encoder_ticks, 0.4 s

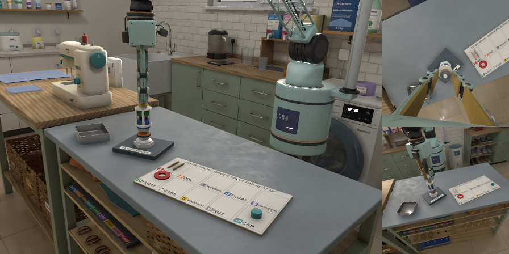R joints 5 44 79 0 57 -155, 925 -82 207, 0 0 -100, 51 86 0, 45. Torso joints 147. Camera 1529 843 477, -63 -70 -33, -75 66 3
2107,2545,2951,2049,2698,289,45,147

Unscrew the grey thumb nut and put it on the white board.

2106,2544,2953,2044,2695,726,45,147
